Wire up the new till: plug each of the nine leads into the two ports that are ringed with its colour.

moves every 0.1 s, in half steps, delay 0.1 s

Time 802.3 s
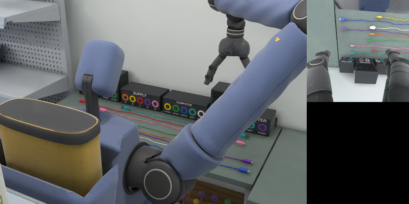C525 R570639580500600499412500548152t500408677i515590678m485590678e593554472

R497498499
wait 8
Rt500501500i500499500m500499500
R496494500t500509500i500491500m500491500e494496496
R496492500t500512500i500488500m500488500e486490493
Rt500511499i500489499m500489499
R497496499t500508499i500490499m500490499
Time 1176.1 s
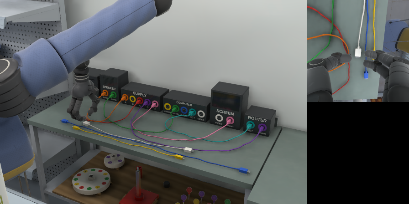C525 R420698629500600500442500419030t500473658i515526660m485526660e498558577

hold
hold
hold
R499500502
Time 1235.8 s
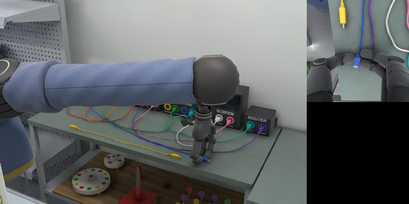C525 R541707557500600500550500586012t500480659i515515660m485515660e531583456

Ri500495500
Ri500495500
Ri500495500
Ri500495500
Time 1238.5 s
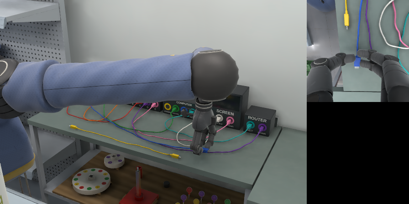C525 R541698557500600500550500586006t500483659i515507660m485515660e530580454

R492482514502486501500
R488470531502470501500
R485464539500464503500
R486466541500464503500e504476532
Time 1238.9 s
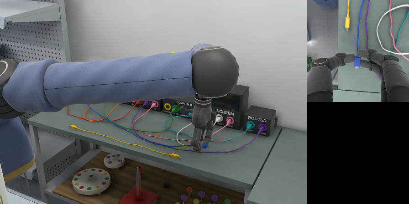C525 R540694561499600501538500593006t500483659i515507660m485515660e530578457

R486470541500464503500t500524484i500480488m500480489e504476537
R485474543500462503500e505480542
R481480548500464503500e506486548
R482484551500464503500i500480487m500479489e505484552
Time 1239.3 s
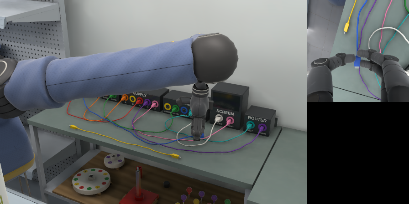C525 R537689570496600500512500599006t500483659i515507660m485515660e531573465

R479490551499464504500e504486557
R478494556499464504500e504488564
R477496557500464503500e503490566
R479496558500464503500e501490564
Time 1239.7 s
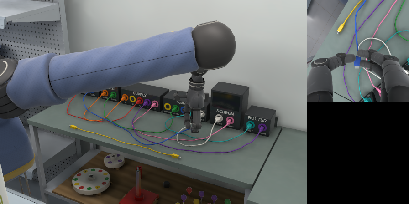C525 R533688582493600499485500599006t500483659i515507660m485515660e532569478

R478496556500464503500e500490563
R478496556500464503500e497488567
R477496557500464503500
R477498557499464502500
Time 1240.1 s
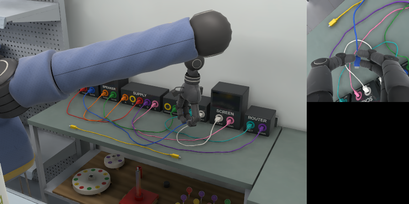C525 R529688594491600496459500591006t500483659i515507660m485515660e532566492

R477498557499462502500
R479498558499462502500
R480500560499464502500
R478506563498464503500
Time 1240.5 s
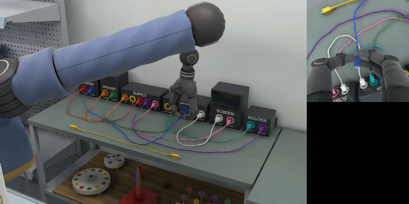C525 R525688606491599493436500577006t500483659i515507660m485515660e530564507

R479516566498464503500e480498591
R484522569499464502500
R486526569498466499500
R488528560498472499500
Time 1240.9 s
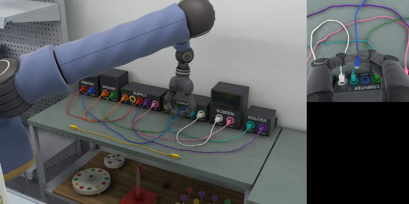C525 R522692620491599489418499557006t500483659i515507660m485515660e526562526

R491520538500484500500
hold
hold
hold
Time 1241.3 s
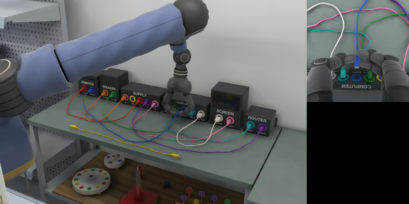C525 R521696627492599487413499549006t500483659i515507660m485515660e523564537

hold
hold
R502496511499498502500
R508494520
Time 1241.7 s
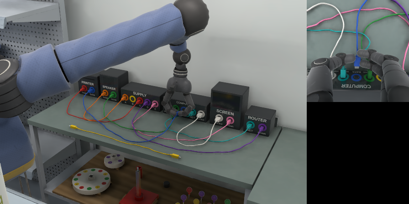C525 R521696627492599487413499549006t500483659i515507660m485515660e523564537

R512494525500500503500
R512494525
R508494520
R505496513500500500500
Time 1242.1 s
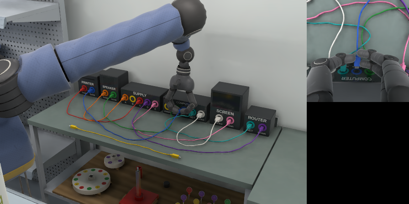C525 R524695632490599487412497548006t500483659i515507660m485515660e522565541

R503500509
R503506509500500500500
R501508508
R501506506
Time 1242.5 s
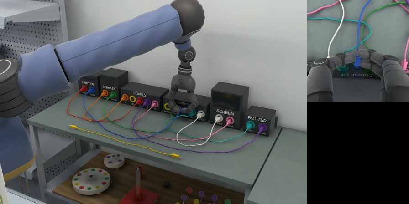C525 R525697634490599487412497548006t500483659i515507660m485515660e521567544

R499504504
R500504503
R502502501
R502502501
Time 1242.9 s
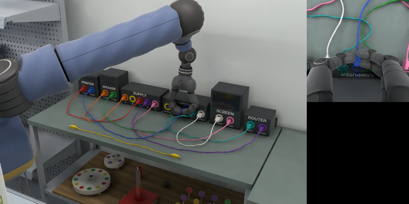C525 R526697635490599487412497548006t500483659i515507660m485515660e521568545

R498500503
R494500508
R497500508e493502517
R500500507
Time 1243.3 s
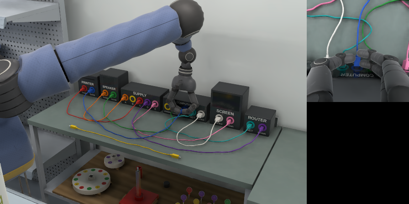C525 R526698635490599487413497548005t500482659i515506661m485515660e520568546

R503500509
R504500512
hold
hold
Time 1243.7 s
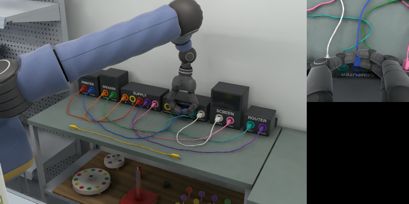C525 R526698635490599487413497548006t500482659i515506661m485515661e520567546

R504500515504500498500
R506502516508500496500
hold
hold
